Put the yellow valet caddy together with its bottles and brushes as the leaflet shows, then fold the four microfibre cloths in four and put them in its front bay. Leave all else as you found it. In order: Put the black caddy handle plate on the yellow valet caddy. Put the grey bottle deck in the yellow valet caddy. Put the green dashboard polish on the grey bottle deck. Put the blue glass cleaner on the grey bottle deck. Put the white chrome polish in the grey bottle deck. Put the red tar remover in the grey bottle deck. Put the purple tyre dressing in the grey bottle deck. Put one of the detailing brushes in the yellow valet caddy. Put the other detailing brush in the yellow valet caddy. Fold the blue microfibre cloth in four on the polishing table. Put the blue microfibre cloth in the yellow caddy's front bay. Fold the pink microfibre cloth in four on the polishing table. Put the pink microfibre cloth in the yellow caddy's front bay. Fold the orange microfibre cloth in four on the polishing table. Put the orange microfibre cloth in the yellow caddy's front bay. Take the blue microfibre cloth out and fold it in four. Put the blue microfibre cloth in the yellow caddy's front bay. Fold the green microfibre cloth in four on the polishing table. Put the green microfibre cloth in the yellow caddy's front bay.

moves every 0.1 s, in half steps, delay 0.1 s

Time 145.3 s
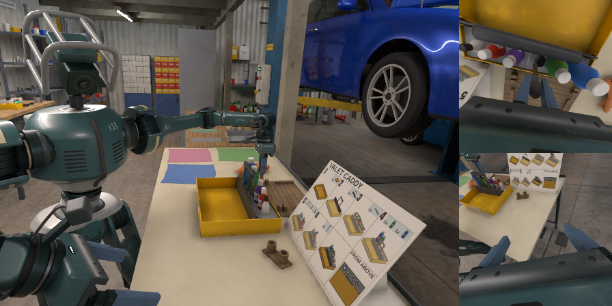C519 R463583339562558554566500425110e364567343 L535610519500600500484500599021e474564563

L500512500
L500512500
L500512500
L498512500
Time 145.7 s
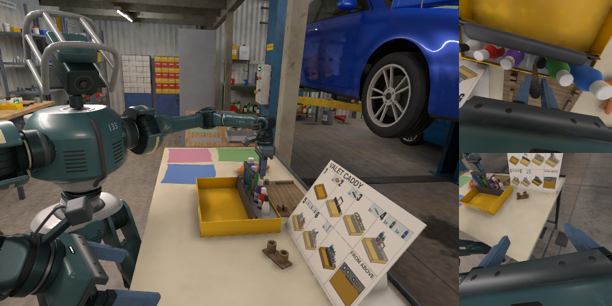C519 R463583339562558554566500425110e364567343 L535613520500600500484500599021e474565563

L500510500
L500510500
L500512500
L500512500
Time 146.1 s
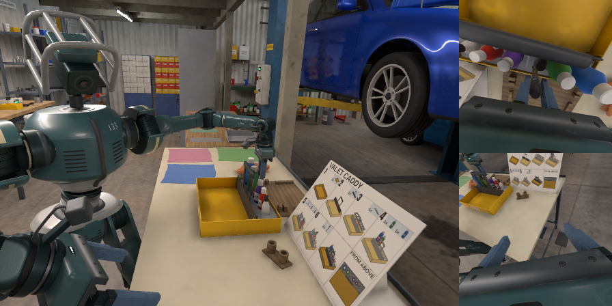C519 R463583339562558554566500425110e364567343 L535615520500600500484500599021e474565563

L500512500
L500512500
L500512500
L500510500
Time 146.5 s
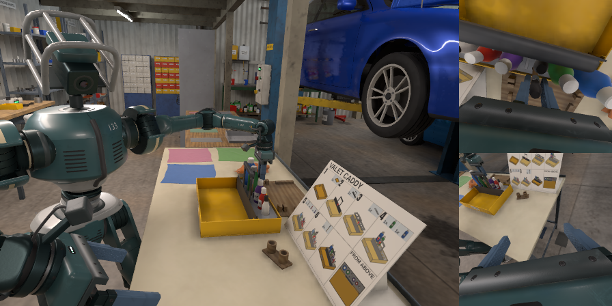C519 R463583339562558554566500425110e364567343 L535618520500600500484500599021e474565563

hold
L500500500
hold
hold
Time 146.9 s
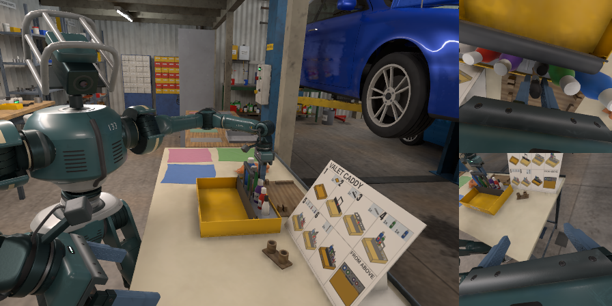C519 R463583339562558554566500425110e364567343 L535618519500600500484500599021e474565563

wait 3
L500500502500500500510
hold
L500500500
hold
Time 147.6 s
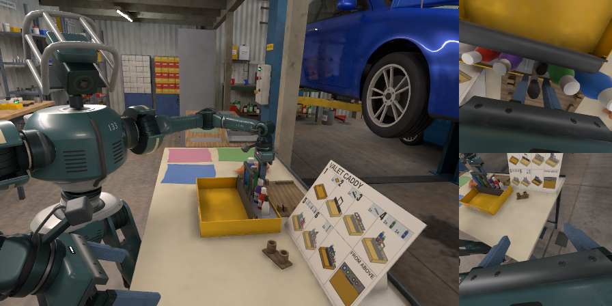C519 R463583339562558554566500425110e364567343 L535618520500600500484500599031e474565563

hold
hold
hold
hold
